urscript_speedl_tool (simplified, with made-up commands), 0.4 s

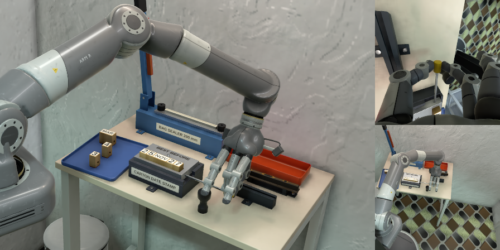R 178 838 1248, -21 91 -35, -47 -41 -78, 12, tips 0 -19 175, 30 94 176, 0 16 177, -30 95 176. Base. Camera 903, 3 46 89, 100 -7 0

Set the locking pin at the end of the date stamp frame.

speedl(in_tool([-0.049, 0.000, 0.000, 0.00, 0.00, 0.00]), a=5)
rq_move(255)
set_thumb([0.000, 0.000, 0.000])
set_index([0.000, 0.000, 0.000])
set_middle([0.000, 0.000, 0.000])
set_ring([0.000, 0.000, 0.000])
set_base([0.000, 0.000, 0.000])
